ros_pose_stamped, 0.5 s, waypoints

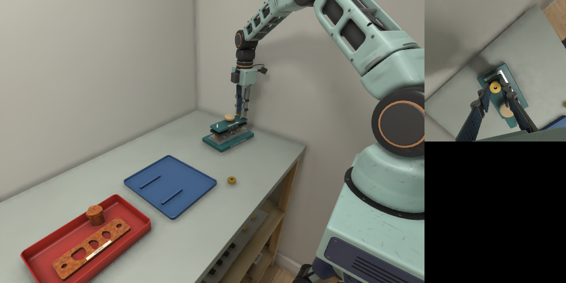R 549 -334 116, -1 0 -100, -90 43 1, 27. Base. Camera 98 471 514, 51 -68 -52, -80 -61 1
pose: {position: {x: 0.5492, y: -0.3344, z: 0.1156}, orientation: {x: 0.533, y: -0.846, z: -0.004, w: 0.005}}
gripper: {position: 0.0269}
base: {forward: 0.0000, left: 0.0000, turn_left: 0.000}

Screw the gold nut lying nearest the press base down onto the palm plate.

pose: {position: {x: 0.5492, y: -0.3342, z: 0.1139}, orientation: {x: 0.227, y: -0.974, z: 0.001, w: 0.006}}
gripper: {position: 0.0201}
base: {forward: -0.0001, left: -0.0002, turn_left: -0.001}
